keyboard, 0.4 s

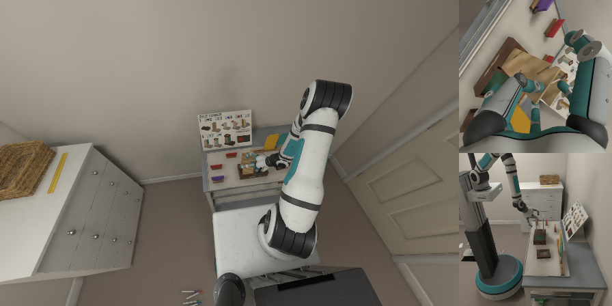R 140 846 504, -54 77 33, 6 -36 93, 62, tips 0 11 131, 76 -25 146, 31 43 147, -31 42 147, -76 -25 147. Base. Camera 1050, 0 82 58, 100 0 0

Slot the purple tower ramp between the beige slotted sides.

> d26 r49 w2 k1
